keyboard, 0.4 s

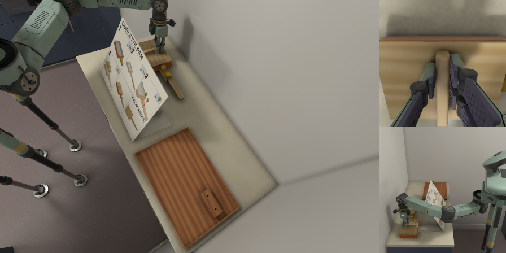R -38 762 824, 0 100 -1, 52 -1 -85, 15. Base. Camera 824, 15 89 44, 99 -17 0

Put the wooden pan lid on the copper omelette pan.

> f1 z20
